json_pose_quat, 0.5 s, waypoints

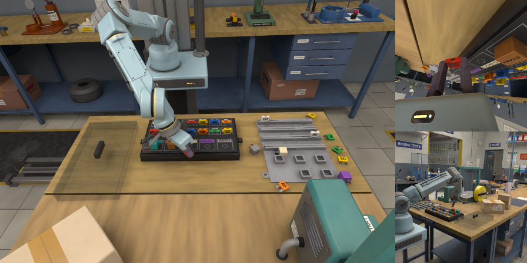R 686 121 932, 4 38 -93, -79 -55 -26, 26. Base. Camera 1229 185 1485, -75 -3 -66, 1 100 -5
{"arm": {"position": [0.686, 0.121, 0.932], "rotation": [0.182, -0.878, 0.437, 0.067], "gripper": 0.026}, "base": [0.000, 0.000, 0.000]}

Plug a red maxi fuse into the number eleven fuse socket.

{"arm": {"position": [0.635, 0.121, 0.950], "rotation": [0.286, -0.911, 0.268, -0.132], "gripper": 0.016}}
